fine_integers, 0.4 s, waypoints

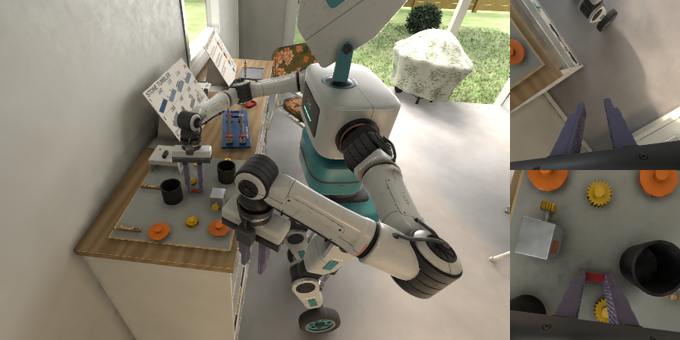R 528 23 25, 1 21 -98, 100 -7 0, 31. L 340 430 177, 0 0 -100, -82 57 0, 32. Base. Camera 372 787 750, -6 -77 -64, -100 6 2
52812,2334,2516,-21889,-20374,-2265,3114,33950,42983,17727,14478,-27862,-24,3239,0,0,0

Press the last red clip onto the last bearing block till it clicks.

51527,-1146,6568,-21806,-20463,-2247,27,33950,42983,17725,14478,-27862,-25,3239,-2,3,1
